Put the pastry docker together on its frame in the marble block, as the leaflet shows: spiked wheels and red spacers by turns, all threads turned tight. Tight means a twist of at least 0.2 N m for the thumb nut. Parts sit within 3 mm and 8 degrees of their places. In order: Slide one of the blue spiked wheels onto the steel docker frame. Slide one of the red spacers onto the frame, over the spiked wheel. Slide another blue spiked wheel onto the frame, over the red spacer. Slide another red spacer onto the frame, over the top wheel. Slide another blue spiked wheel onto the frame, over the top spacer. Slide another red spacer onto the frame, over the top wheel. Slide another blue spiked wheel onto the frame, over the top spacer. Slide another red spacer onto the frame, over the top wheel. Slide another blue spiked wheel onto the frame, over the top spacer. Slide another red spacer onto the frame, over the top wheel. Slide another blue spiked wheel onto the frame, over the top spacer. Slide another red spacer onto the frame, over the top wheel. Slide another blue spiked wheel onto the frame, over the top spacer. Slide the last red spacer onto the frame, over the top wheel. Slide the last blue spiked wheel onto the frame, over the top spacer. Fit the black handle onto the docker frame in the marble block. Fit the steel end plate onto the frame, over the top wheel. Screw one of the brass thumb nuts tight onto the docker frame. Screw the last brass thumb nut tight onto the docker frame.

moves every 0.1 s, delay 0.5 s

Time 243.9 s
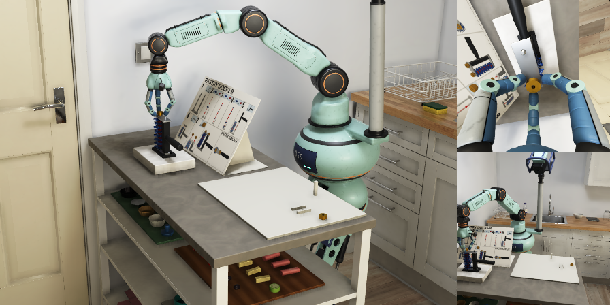C519 R438667830500600500402500522031t500477646i520512647m480511647e522587842

R500500500500450500500
R500500500500450500500
R500500500501450500500
R500500500501450500500
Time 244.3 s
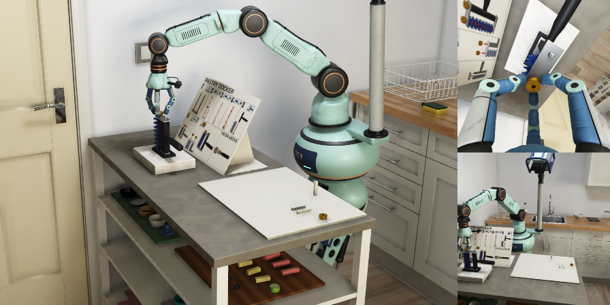C519 R438667830500600500415500447031t500477646i520512647m480511647e522586842

R500500500500450500500
R500500500500449500500
R500500500500450500500
R500500500500450500500
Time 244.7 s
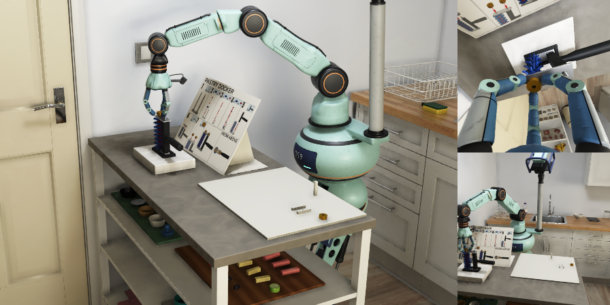C519 R438667830500600500475500403031t500477646i520512647m480511647e522587842

R500500500500450500500
R500500500500450500500
R500500500500454500500
R500500500500471500500
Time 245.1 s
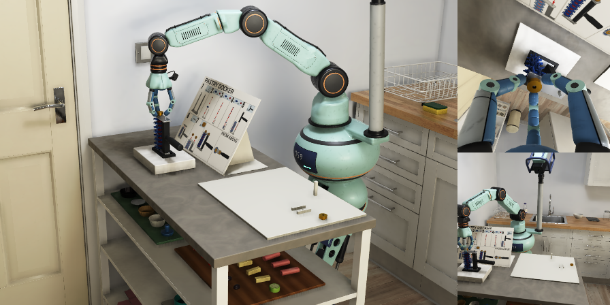C519 R438667830500600500549500413031t500477646i520512647m480511647e522587842

hold
hold
R500500500500500500500
hold
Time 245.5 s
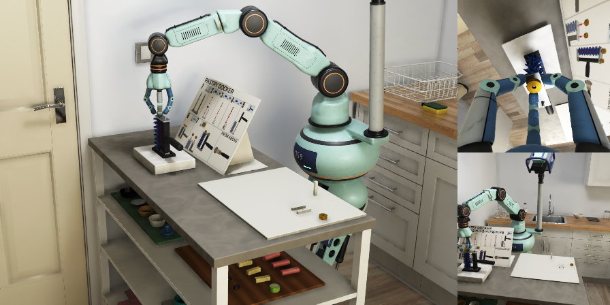C519 R438667830500600500596500470031t500477646i520512647m480511647e522587842

Rt500504500i495497500m505498500
R500500500500501500500
R500500500500502500500t500504501
R500500500500507500500t500501499i497498498m503498498
R500500500500516500500t500503498i494496496m507496496
R500500500500531500500m506496497
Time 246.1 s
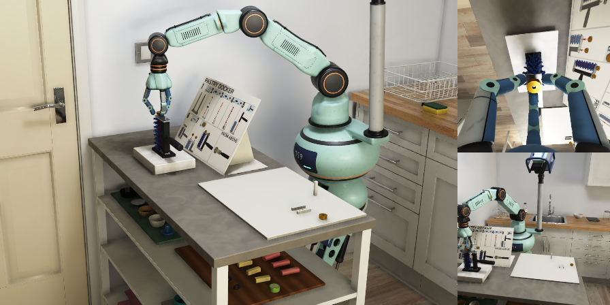C519 R438667830500600500599500487031t500477646i520512647m480511647e522587842

R500500500500545500500i495498498m505497498
R500500500500552500500t500504498i493498497m506495497
R500499500500552500500t500505498i492498497m507494496
R500499500500553500500t500506497i490497495m509493495
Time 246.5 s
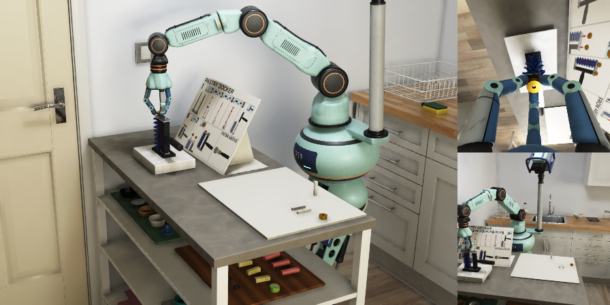C519 R438667830500600500598500479023t500480646i516509647m483510647e522587842

R500500500500553500500t500507497i488496494m510492494
R500500500500552500500t500508497i487496494m511491494
R500499500500553500500
R499499500500553500500
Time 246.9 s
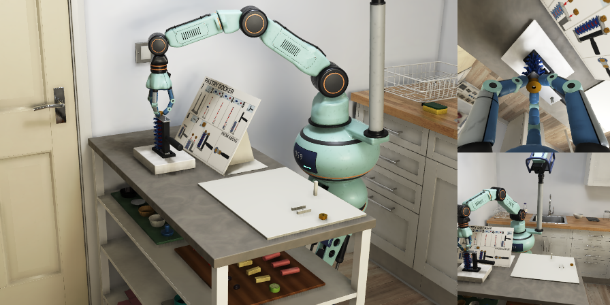C519 R438667830500600500563500422021t500481645i516508646m484510646e522587842

R499499500500553500500
R500499501500553500500
R500499501500552500500
R500499501500552500500
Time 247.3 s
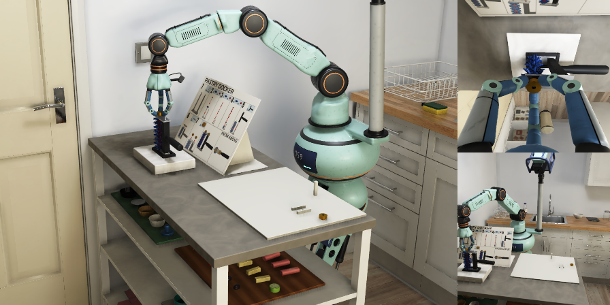C519 R438667830500600500488500401020t500482645i516508645m484509646e522586842

R500500500500553500500
R500500500500553500500
R500499501500553500500
R500499501500552500500
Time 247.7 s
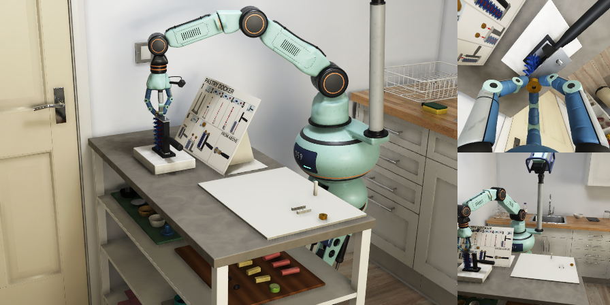C519 R438667830500600500420500439020t500482645i516508646m484509646e522587842

R500499500500553501500
R500499500500553501500
R500499500500553500500
R500499501500553500500
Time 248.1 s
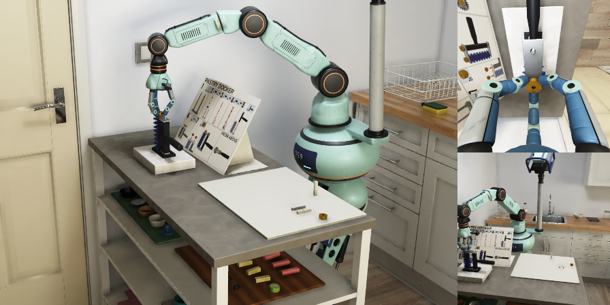C519 R438667830500600500401500515020t500482646i515508646m484509646e522587842

R500499501500552500500
R500499500500553500500
R500499500500553500500
R500499500501553500500
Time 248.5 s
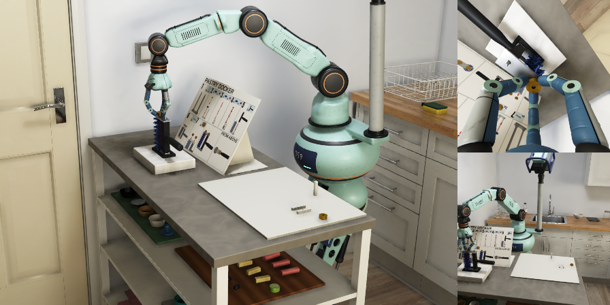C519 R438667830500600500443500582020t500481646i515508646m484509646e522587842

R500499500501552500500
R500500500500552501500
R501499500500549501500
R501499500500530500500t500508496i489497495
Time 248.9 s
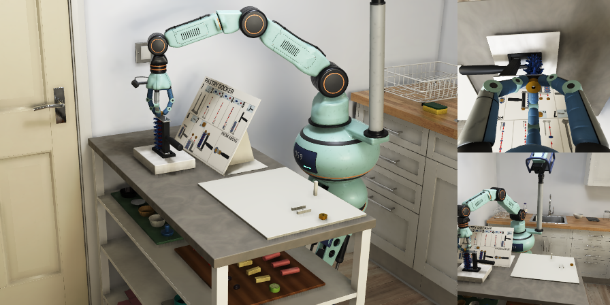C519 R438667830500600500519500598020t500481646i515508645m484509646e522587842

R500499500500511500500
Rt500506497i491498496m509493494
Rt500504498i493499497m507494496
hold
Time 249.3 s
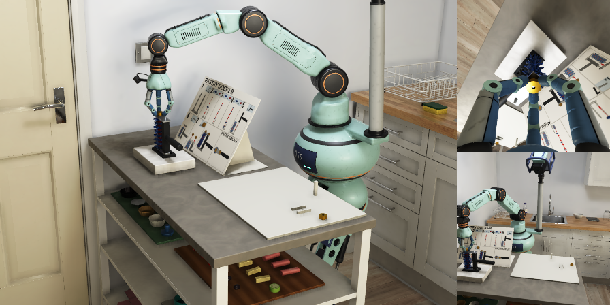C519 R438668830500600500583500556020t500481646i515508646m484509646e522587842

Rt500505498
hold
hold
R500498500
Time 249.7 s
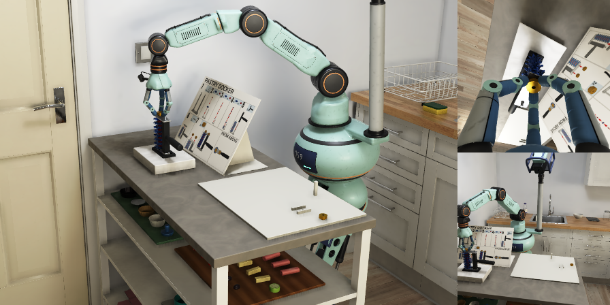C519 R438668830500600500592500539020t500481645i515508646m484509646e522586842

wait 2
R500498500500497500500t500504499i495499498m506496497
R500498500500491500500t500501499i498499499m502498499
R500498500500474500500t500499500i501500500m499501500
R500499500500456500500t500497500i503501500m498502500
R500499500500448500500m499502500
R500500500500446500500
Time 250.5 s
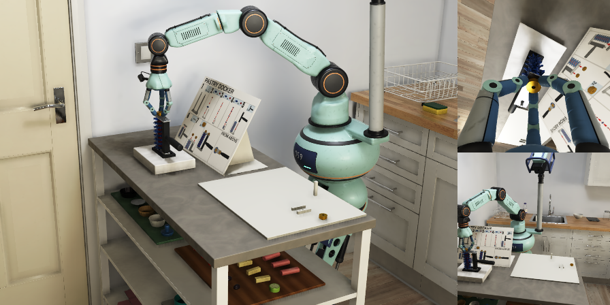C519 R438667830500600500592500540021t500481646i515509646m483509646e522586842

R500501500500447500500t500501500i501501500m499501500
R501501500500447499500t500499500i502501500
R501500500500447499500m499501500
R500500500500446500500m499501500
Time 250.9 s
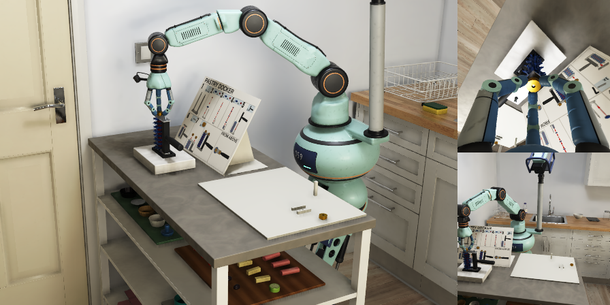C519 R438667830500600500570500571024t500480646i516510646m482509646e522586842

R500500500500446500500t500499501i501501501
R500500500500446500500
R500500500500447500500
R500500500500446500500
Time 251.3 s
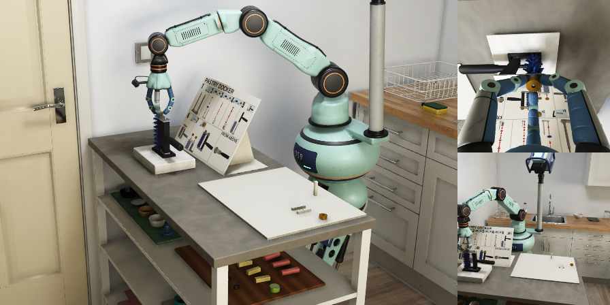C519 R438667830500600500497500600027t500479646i518511646m481511646e522587842

R500500500500446499500
R500500500500448499500
R499500500500447500500
R500500500500446500500
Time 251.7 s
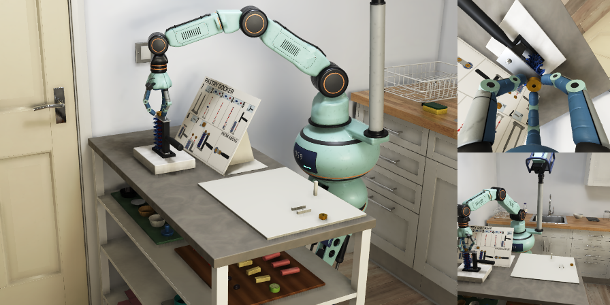C519 R438667830500600500425500566030t500477647i520512647m480511646e522586842

R500500500500447500500
R500499500500447500500
R500500500500447499500
R500500500500446499500
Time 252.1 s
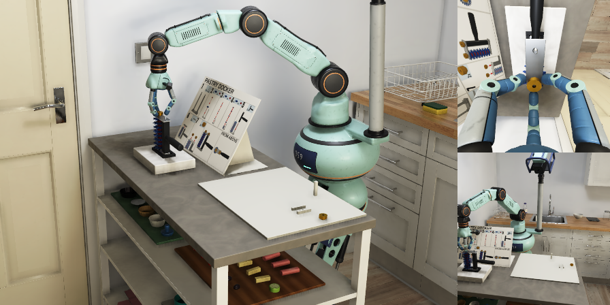C519 R438667830500600500400500491031t500477647i520512647m480511646e522587842

R500500500500447500500
R500500500500447500500
R500500500500447500500
R500500500500447500500
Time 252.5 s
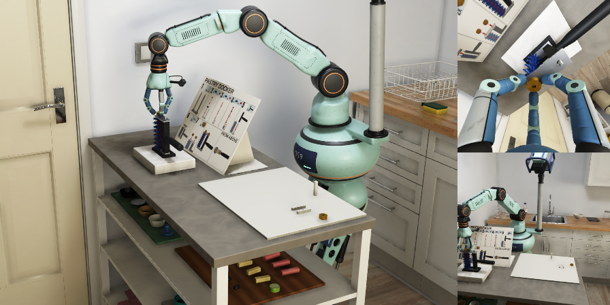C519 R438667830500600500438500421031t500477647i520512647m480511646e522586842

R500500500500447500500
R500500500500447500500
R500500500500446500500
R500500500500450500500
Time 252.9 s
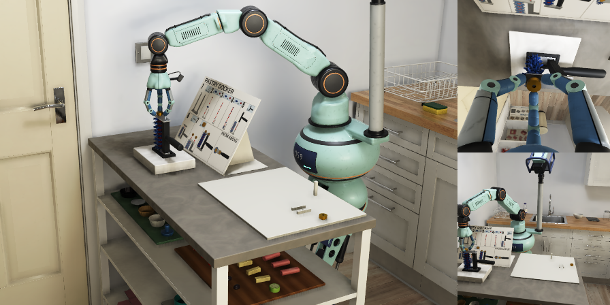C519 R438667830500600500515500401031t500477647i520512647m480511646e522587842

R500500500500469500500
R500500500500490500500
hold
hold
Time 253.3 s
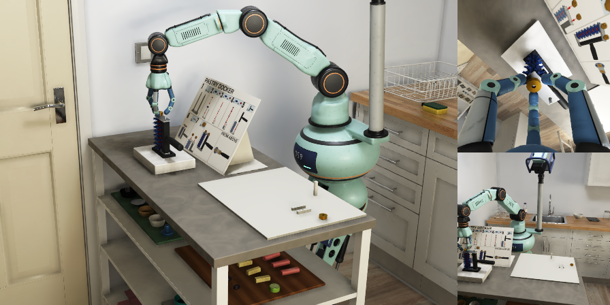C519 R438667830500600500582500443031t500477647i520512647m480511646e522587842

hold
hold
hold
R500501500
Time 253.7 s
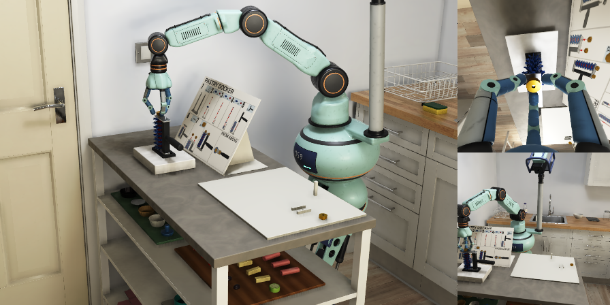C519 R438667830500600500599500488031t500477647i520512647m480511646e522587842

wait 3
Rt500506500i495497500m504498500
R500500500500502500500
R500500500500508500500m504498500
R500500500500515500500t500503499i497498499m503498499
R500500500500531500500t500505497i494496496m507496496
R500500500500545500500i493496496
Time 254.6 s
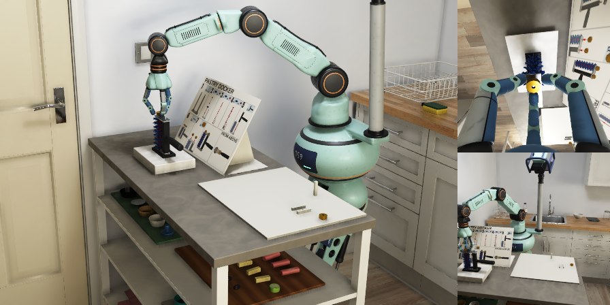C519 R438667830500600500599500488031t500477647i520512647m480511646e522587842

R500500500500551500500i493498497m504497498
R500499500500552500500t500506497i491497496m506496497
R500499500500553500500t500509496i487495494m510494495
R500499500500553500500t500510496i486494493m511493494
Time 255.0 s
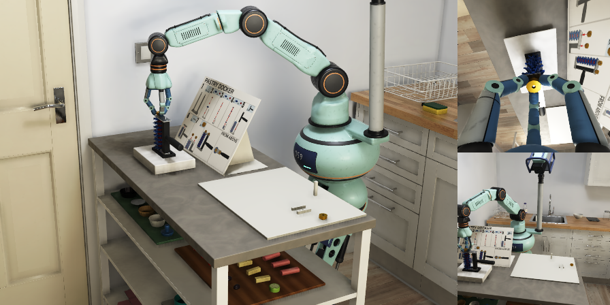C519 R438667830500600500597500476023t500481647i517509647m483510647e522587842

R501499500500552500500
R500499500500553500500
R500499500500553500500
R500499500500552500500t500508496
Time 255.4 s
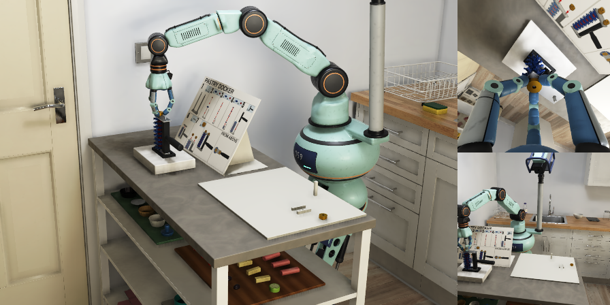C519 R438667830500600500556500417021t500482646i516509646m484509646e522587842

R500499500500552500500
R500499500500553500500
R500499500500553500500i488494493m510495495
R500499500500553500500
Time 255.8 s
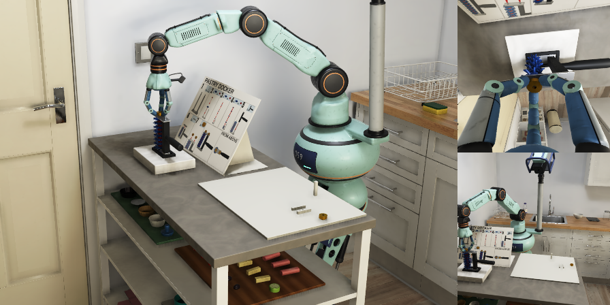C519 R438667830500600500478500402020t500483646i516509646m484509646e522587842

R500499500500553500500
R500499500500553500500i486493493m511494494
R500499501500552500500
R500499501501552500500
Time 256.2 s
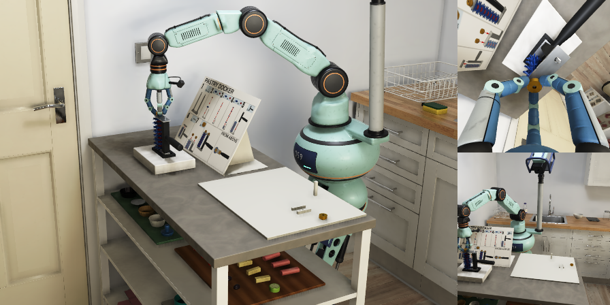C519 R438667830500600500415500447020t500483646i516509646m484509645e522587842

R500499501501552500500
R500499500500552501500
R500499500500553501500
R500499501500553500500
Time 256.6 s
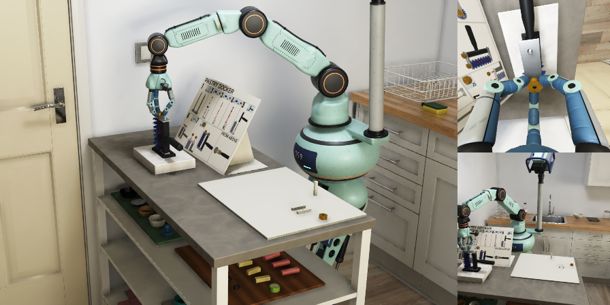C519 R438668830500600500403500525020t500483646i516509646m484509645e522587842

R500499501500552500500
R500499500500553500500
R500499500500553500500
R500499501501552500500
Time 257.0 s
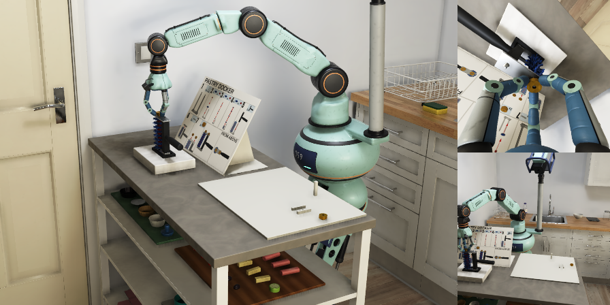C519 R438668830500600500450500587020t500483646i516509646m484509645e522587842

R500499501501553500500t500509496i486495494m511494495
R501499500500548500500
R501499500500531500500
hold
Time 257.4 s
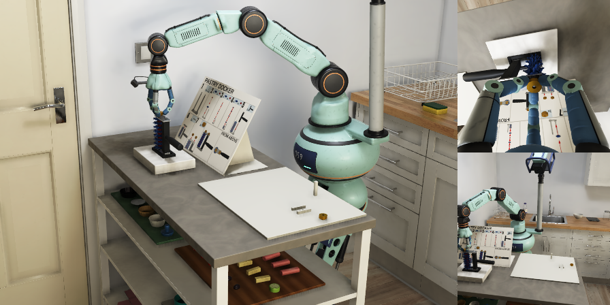C519 R438668830500600500529500596020t500483646i516509646m484509645e522587842

Rt500507497i489495495m510495496
R500499500t500505498i491496496m508497497
hold
hold
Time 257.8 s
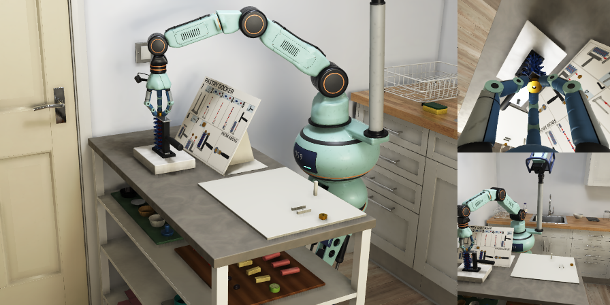C519 R438668830500600500587500548020t500483646i515509646m484509646e522587842

R500499500500498500500t500503499i496498498m504498498
R500499500500492500500t500501500i499500500m500499500
R500499500500474500500t500498500i502501500m498501500
R500499500500456500500t500496500i503502500m497502500
R501499500500448500500
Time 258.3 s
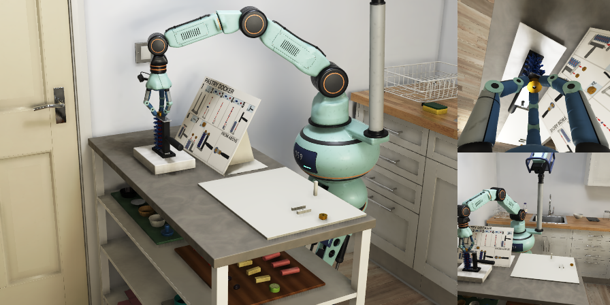C519 R438668830500600500592500540020t500483646i515510646m483509646e522587842

R501500500500447500500
R500500500500447500500t500498500i502500500m500501500
R499500500500447500500m500501500
R500500500499447500500
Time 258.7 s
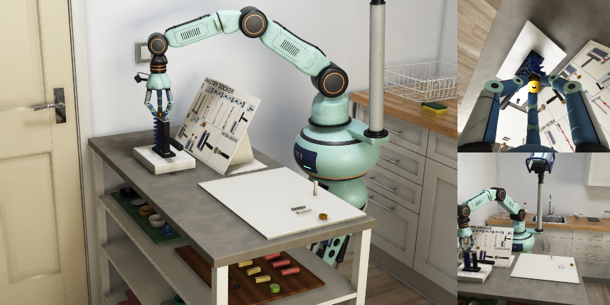C519 R438667830500600500577500564024t500481646i516511647m481509646e522587842

R500500500499447500500t500499500i501500500
R500500500500447500500
R500500500500446500500
R500500500500446500500
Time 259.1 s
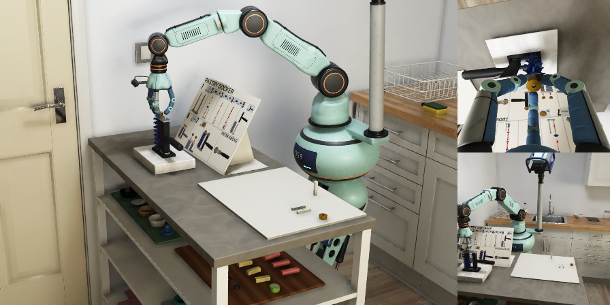C519 R438667830500600500506500600029t500478646i519512647m480511646e522587842

R500500500500447500500
R500500500500447500500
R500500500500447500500
R500500500500447500500
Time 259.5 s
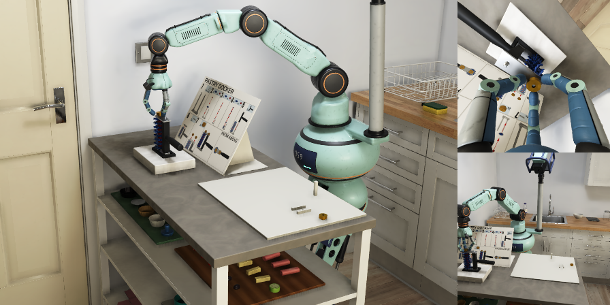C519 R438667830500600500432500573030t500477646i520512647m480511646e522586842

R500500500500447499500
R500500500501446500500
R499500500500446500500
R500499500500448500500
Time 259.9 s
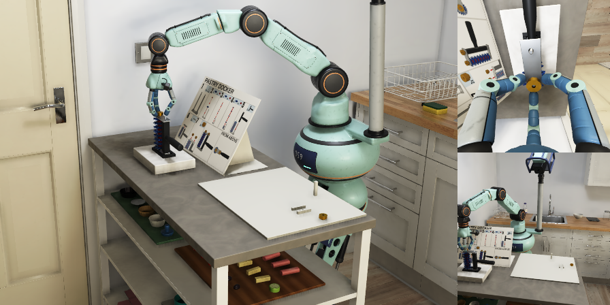C519 R438667830500600500400500501031t500477646i520512647m480511646e522586842

R500500500500447500500
R500500500500446500500
R500500500500447500500
R500500500500447500500
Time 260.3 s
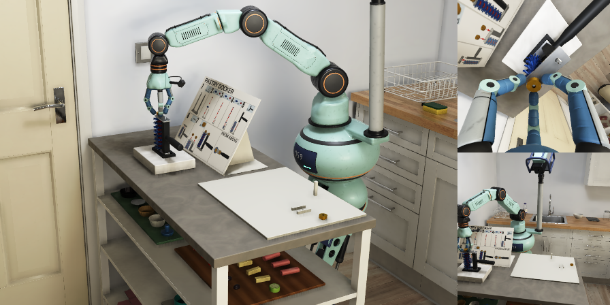C519 R438667830500600500431500428031t500477646i520512647m480511646e522586842

R500500500500447500500
R500500500500447500500
R500500500500447500500
R500500500500446500500
